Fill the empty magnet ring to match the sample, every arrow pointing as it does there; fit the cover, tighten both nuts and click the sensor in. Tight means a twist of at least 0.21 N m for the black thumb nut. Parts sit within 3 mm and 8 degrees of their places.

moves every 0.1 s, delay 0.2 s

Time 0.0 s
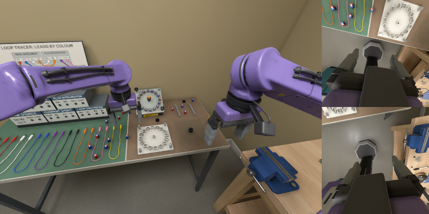C536 R552574312500600500598500521094e624546277 L468590345500600500598500521094e437518269

hold
B504500500
B515500498
B531500497
B546500495
B557500494
B563500492
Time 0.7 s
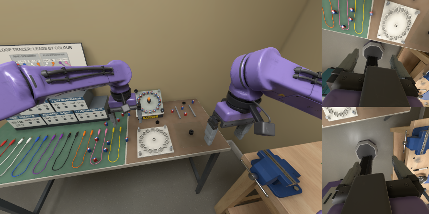C536 R552574313500600501598500521094e624546278 L468590346500600501598500521094e437518269

B565499492
B561499493
B553500494
B541500497
B527500497
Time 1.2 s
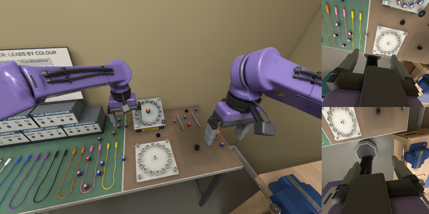C536 R552574312500600500598500521094e624546274 L468591345500600500598500521094e438518266

hold
hold
hold
hold
hold
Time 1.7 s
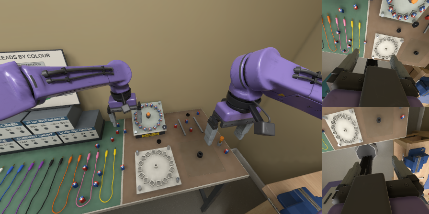C536 R552574312500600500598500521094e624546277 L468591345500600500598500521094e437518269

hold
hold
hold
hold
hold
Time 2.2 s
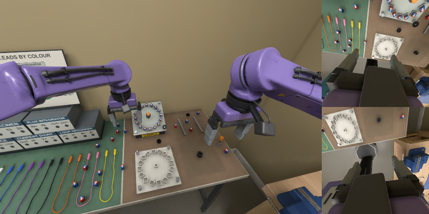C536 R552574312500600500598500521094e624546277 L468591345500600500598500521094e437518269

hold
R507496509 L491512507500507500460
R515494515 L481525512500515500460
R520496520 L470539518500522500460
R519503520 L463547523500526500477
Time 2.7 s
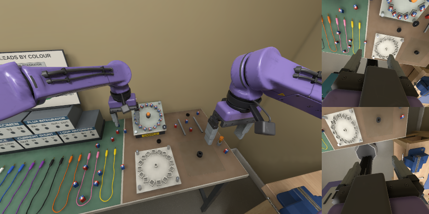C536 R553574313500600500598500521094e624546277 L467592346500600500598500518061e437518269

R513506514 L460552526500528500500
R507504508 L458554526500529500500
L459554525501530500500
L458553525501530500500
L459553525501531500500
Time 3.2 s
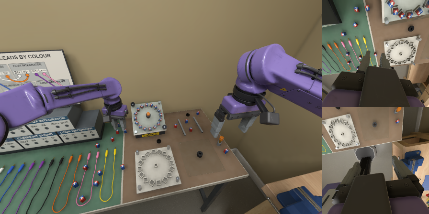C536 R559574319500600500598500521094e625549276 L452611355500600499598500480031e428530278

L459553526501530500500e485552519
L460554526501530500500e489556518
L461553525501528500500
L466547521501527501500
L474539516501524501500
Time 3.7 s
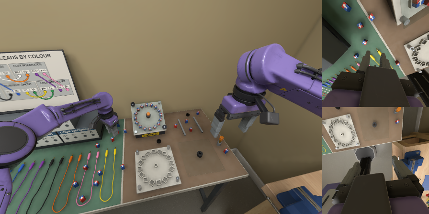C536 R559574319500600500598500521094e625549276 L436633365501600499581499441031e422550286

L485525509501517501500
hold
L498503502
hold
hold
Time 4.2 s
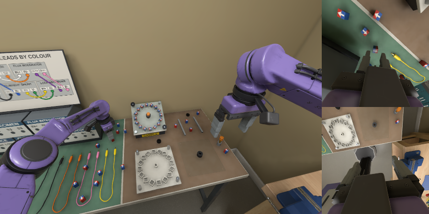C536 R559574319500600500598500521094e625549276 L427646370500600499563499422031e423567290

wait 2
L503493488
L507487474500499500500
L510482456
L513482443500498500500e466443471
L515484436
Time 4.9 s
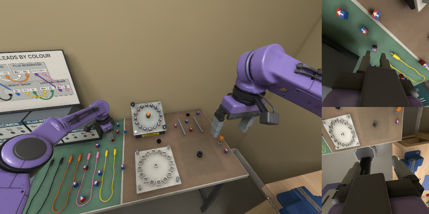C536 R559574319500600500598500521094e625549276 L428645368500600500563500422031e420562289

L516487435499498499500
L514492443499498499500
L511497454
L507500471
hold
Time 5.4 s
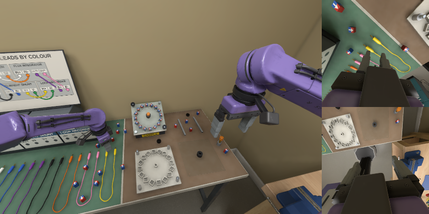C536 R559574319500600500598500521094e625549277 L434638345500600501565501424031e409540277

hold
hold
hold
hold
B504500500
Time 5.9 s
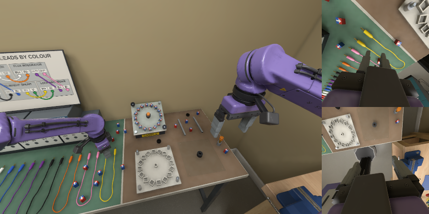C536 R559574319500600500598500521094e625549277 L436638337500600500566500425031e408537273

B516500500
B532500500
R499502505499500500500 B547500499
B556500499
B559500499
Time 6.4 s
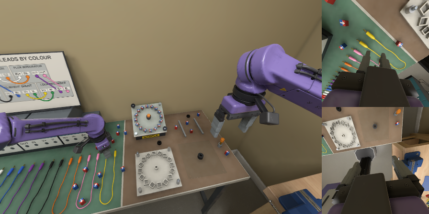C536 R559574320500600501598500521094e625549279 L435638338500600501566501425031e407537276

B554500500
B543500500
B528500500
hold
hold
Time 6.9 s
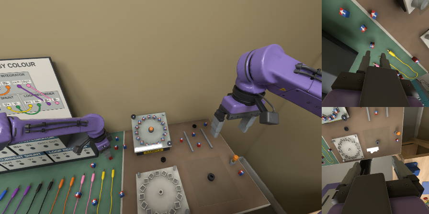C537 R559574319500600499598500521094e626549275 L436639337500600499566499425031e408537272

hold
hold
hold
hold
hold
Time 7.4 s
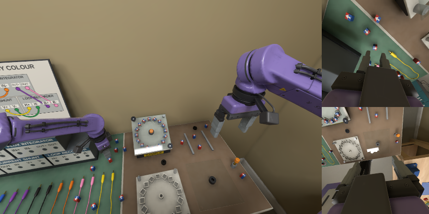C536 R559574319500600500598500521094e625549278 L436638338500600500566500425031e407537274

hold
hold
hold
hold
L500508501
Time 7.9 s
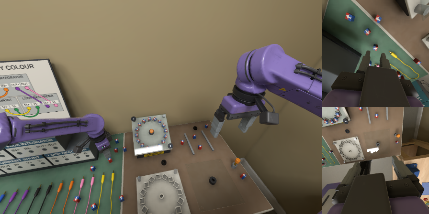C536 R559574319500600500598500521094e625549277 L436638337500600500566500425031e407537274

L500515501
L500522500500501500500
L500524501
L500525501
L500524501
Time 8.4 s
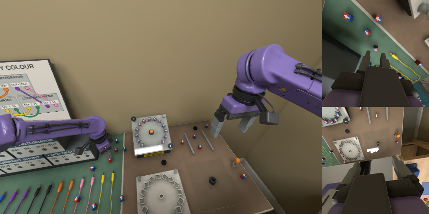C536 R559574319500600500598500521094e625549277 L436642338500600500566500424031e408539275

L500522501
L500519500
L500513500
hold
hold
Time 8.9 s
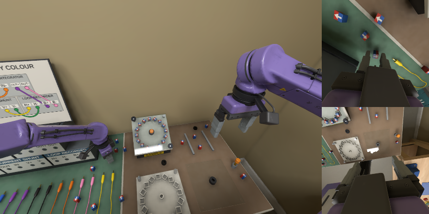C536 R559574319500600500598500521094e625549277 L436652338500600500565500424031e409544279

hold
L500500500500501500469
hold
hold
hold
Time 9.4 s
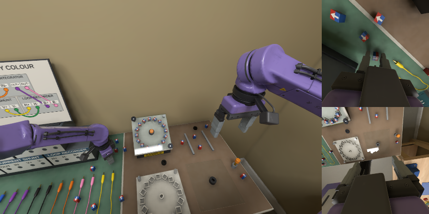C536 R559574319500600500598500521094e625549277 L436654338500600500565500424029e410544279

L500498500
L500492500
L501483499
L507469495500504500500e496483489
L517459489500508500500e497476485
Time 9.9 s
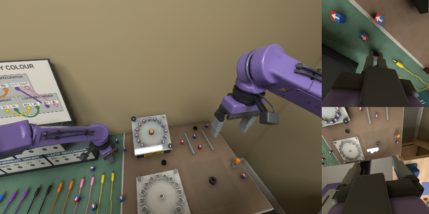C536 R559574319500600500598500521094e625549277 L436652338500600500564500423015e409544279

L533459480500512500500e503472485
L548468472500513500500e512473489
L559482465499515500500e520478496
L564492463499516500500e525483501
L565498462499516500500e528486504
